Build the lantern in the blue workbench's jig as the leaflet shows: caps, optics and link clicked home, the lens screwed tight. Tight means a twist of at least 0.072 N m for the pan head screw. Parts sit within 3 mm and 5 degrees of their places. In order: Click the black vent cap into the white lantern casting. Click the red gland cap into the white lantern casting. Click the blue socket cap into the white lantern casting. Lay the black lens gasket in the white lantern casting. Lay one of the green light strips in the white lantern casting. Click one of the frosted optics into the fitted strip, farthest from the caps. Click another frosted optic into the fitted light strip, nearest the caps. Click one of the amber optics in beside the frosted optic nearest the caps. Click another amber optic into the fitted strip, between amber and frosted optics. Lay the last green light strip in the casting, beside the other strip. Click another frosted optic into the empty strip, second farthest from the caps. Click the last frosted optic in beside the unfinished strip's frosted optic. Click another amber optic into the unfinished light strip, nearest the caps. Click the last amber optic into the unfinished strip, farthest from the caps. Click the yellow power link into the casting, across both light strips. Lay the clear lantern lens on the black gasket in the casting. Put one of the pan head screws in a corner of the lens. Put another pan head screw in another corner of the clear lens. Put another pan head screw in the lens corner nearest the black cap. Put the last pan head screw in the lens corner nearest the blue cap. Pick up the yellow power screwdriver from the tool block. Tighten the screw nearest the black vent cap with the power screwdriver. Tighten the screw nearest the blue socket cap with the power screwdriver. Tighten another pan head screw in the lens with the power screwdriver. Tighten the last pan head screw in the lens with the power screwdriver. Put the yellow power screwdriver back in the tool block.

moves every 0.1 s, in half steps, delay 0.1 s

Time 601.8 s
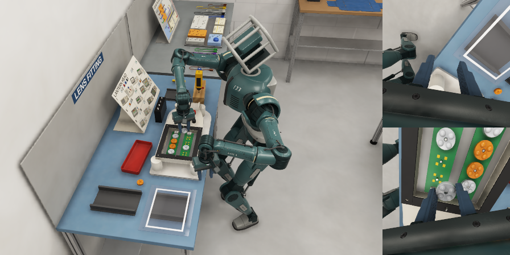C542 R486809574501600501405501468033e481741648 L510800490500600500403500474041e585756482

R503542480
R499526496
hold
hold
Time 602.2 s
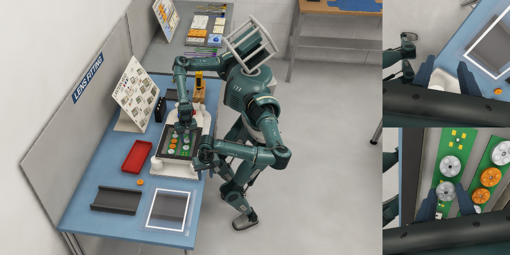C542 R488818567500600500405500468033e482747641 L510800490500600500403500474041e585756482

hold
R502504499500498500500
R504510501
R504508501
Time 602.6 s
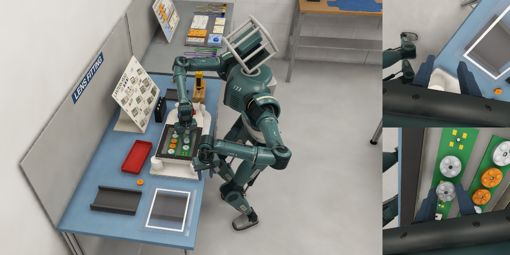C542 R489818567500600500406500467033e482747641 L510800490500600500403500474041e585756482

hold
R500504500
R500508500
R500510500
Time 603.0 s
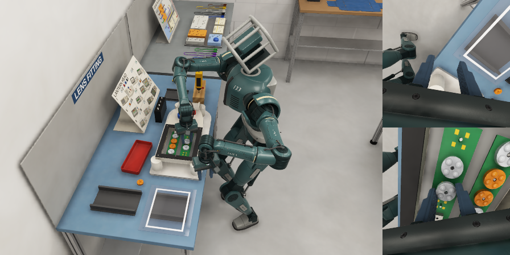C542 R489820568500600500406500467033e482747641 L510800490500600500403500474041e585756482

R500512500
R500516500
R500516500
R498514501
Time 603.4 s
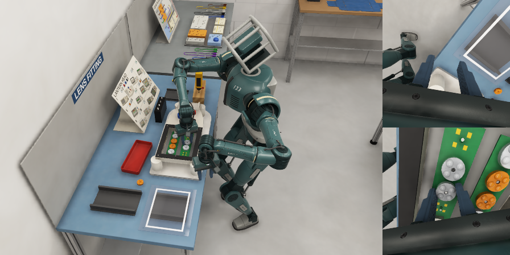C542 R489821567500600500406500467033e482749640 L511800490500600500403500474041e585756482

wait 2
R498508501
R498502501
R498500501
R498498501
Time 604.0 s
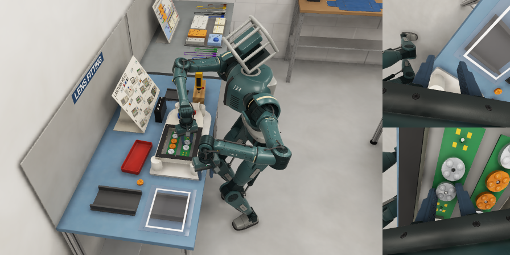C542 R489821567501600500406501467033e482749640 L511801490500600500403500474041e585756482

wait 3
R498502501500500500514
R498502501500500500508
hold
hold
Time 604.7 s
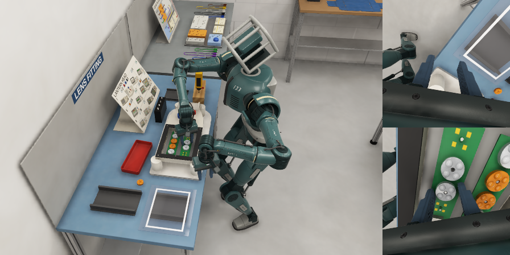C542 R489822568501600500406501467041e482749640 L510800490500600500403500474041e585756482

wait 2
R500486500
R501468504500498500504
R506458534
R508456569500498500500
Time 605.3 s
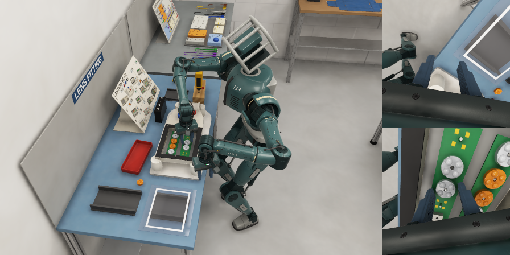C542 R489818568500600500406501466041e482747641 L510800490500600500403500474041e585756482

R509456588503494501500
R510456597504490501500
R507460600504488501500e499464590
R503462601505488502500
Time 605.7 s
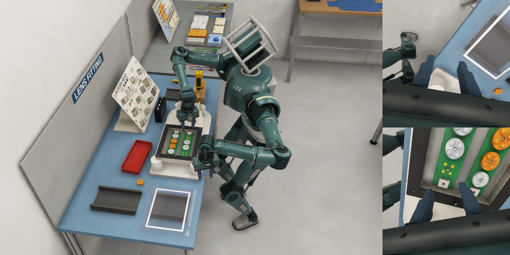C542 R491808586500600501407500462045e479739658 L510800490500600500403500474041e585756482

R501462602507488502500
R499464603506488500500
R495466602504488501500
R491466603505488502500
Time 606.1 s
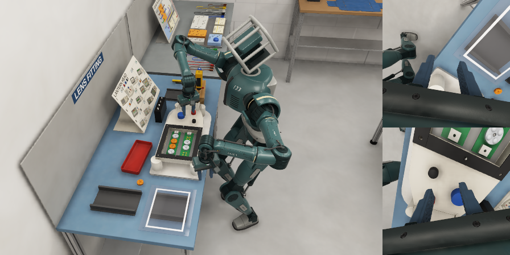C542 R491800608498600504411500454045e481734679 L510800490500600500403500474041e585756482

R486468603505488502500e534498598
R482470602505488502500e540504598
R476470603507488502500e543514595
R471472602507488502500e548518591
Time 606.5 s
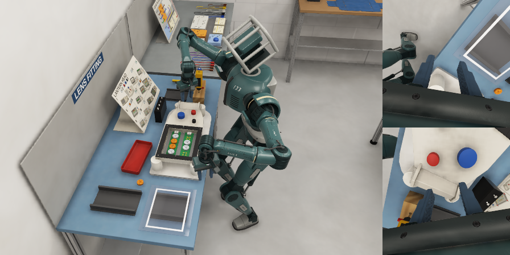C542 R488793631495600506416499446045e488734702 L510800490500600500403500474041e585756482

R468474599505488502500
R464476598505488502500
R458478601505488502500
R455478597505488502500
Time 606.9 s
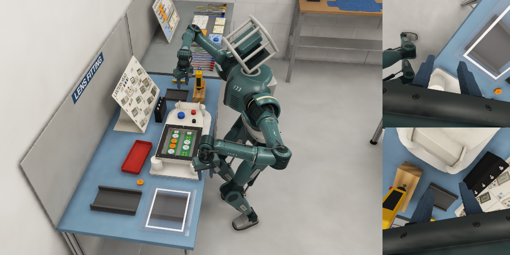C542 R481787653493599509421500438045e499740722 L511800490500600500403500474041e585756482

R450482595506488504500
R445484595506488504500
R443488593505488502500
R440490592505488502500e533520526
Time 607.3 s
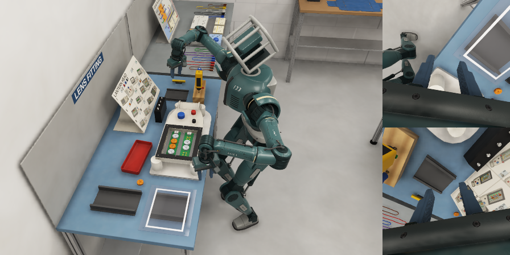C542 R471783674489599511428500431045e509748733 L511800490500600500403500474041e585756482

R437492591506488504500e525510516
R434494588506488504500
R431500585504488505500
R426502584504488505500
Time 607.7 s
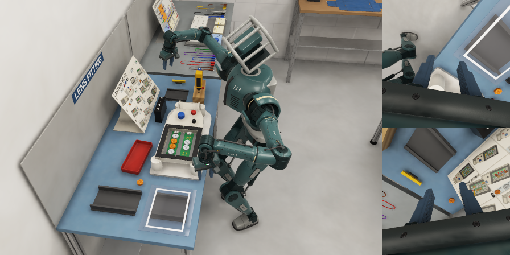C542 R457781693486598512434500425045e515752737 L511800490500600500403500474041e585756482

R426506582505488502500
R424512579504488505500
R424518577504486505500
R423524575504486505500
